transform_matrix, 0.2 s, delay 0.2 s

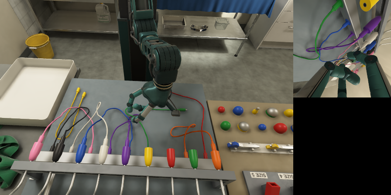R 546 32 1019, 26 -59 -77, 27 -72 64, 35, tips 0 29 106, 20 12 152, -21 12 152. Base. Camera 860 67 1526, -61 0 -79, -3 100 3
matrix: 0.927 0.274 0.258 0.546 0.375 -0.716 -0.588 0.032 0.024 0.642 -0.766 1.019; gripper: 0.035; thumb: 0.000 0.029 0.106; index: 0.020 0.012 0.152; middle: -0.021 0.012 0.152
base: 0.000 0.000 0.000

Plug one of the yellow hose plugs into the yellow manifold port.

matrix: 0.989 -0.130 -0.075 0.500 -0.148 -0.750 -0.645 -0.036 0.028 0.648 -0.761 1.011; gripper: 0.034; index: 0.020 0.012 0.151
